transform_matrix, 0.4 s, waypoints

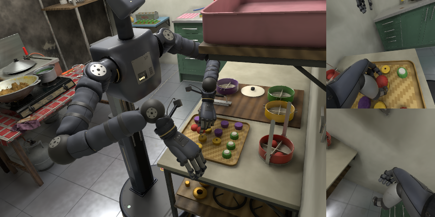R 539 -295 245, 0 0 -100, 100 0 0, 47, tips 15 16 124, 21 78 125, 4 79 125, -12 79 122, -28 81 109. L 361 64 75, -20 -20 -96, -62 79 -3, 21, tips 15 -22 124, 15 -72 125, 7 -43 69, -10 -41 61, -21 -40 55. Base. Camera 858 -731 833, -56 62 -55, 79 60 -14
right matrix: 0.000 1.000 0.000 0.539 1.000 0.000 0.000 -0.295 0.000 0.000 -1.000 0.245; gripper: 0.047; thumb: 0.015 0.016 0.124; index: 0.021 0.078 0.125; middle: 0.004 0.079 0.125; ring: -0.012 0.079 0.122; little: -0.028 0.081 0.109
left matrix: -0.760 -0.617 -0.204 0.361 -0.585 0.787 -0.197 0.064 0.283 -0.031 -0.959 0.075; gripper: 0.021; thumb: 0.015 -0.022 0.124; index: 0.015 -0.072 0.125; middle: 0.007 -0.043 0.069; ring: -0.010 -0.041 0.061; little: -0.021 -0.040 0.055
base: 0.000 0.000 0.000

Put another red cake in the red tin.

right matrix: 0.000 1.000 -0.001 0.539 1.000 0.000 0.000 -0.295 0.000 -0.001 -1.000 0.245; little: -0.027 0.081 0.109
left matrix: -0.758 -0.622 -0.197 0.507 -0.591 0.782 -0.197 0.111 0.277 -0.033 -0.960 0.081; gripper: 0.007; thumb: 0.015 -0.025 0.123; index: 0.016 -0.069 0.124
base: 0.000 0.000 0.001
